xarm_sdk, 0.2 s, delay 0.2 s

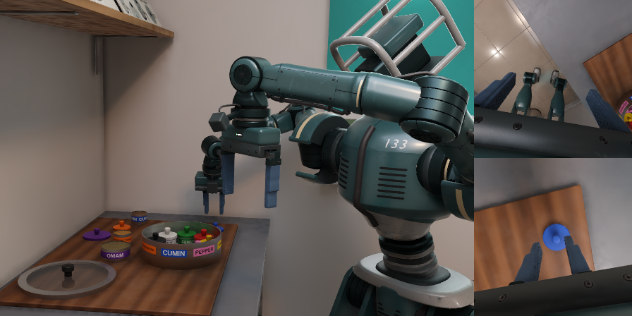R 103 -609 942, -16 -18 -97, -74 68 0, 36. L 460 4 1153, 0 0 -100, 0 -100 0, 110. Base. Camera 1039 723 1361, -60 -78 -15, -80 61 3
right.set_servo_cartesian([102.9, -609.1, 941.6, -179.7, -13.8, -132.5])
right.set_gripper_position(278)
left.set_servo_cartesian([460.3, 3.9, 1153.4, 180.0, 0.0, 0.1])
left.set_gripper_position(850)
base.move(0.0, 0.0, 0.0)

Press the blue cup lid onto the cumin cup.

right.set_servo_cartesian([101.2, -608.7, 932.5, -179.7, -13.8, -132.5])
left.set_servo_cartesian([460.1, 3.9, 1153.6, 180.0, 0.0, 0.1])
base.move(0.2, -0.2, 0.0)
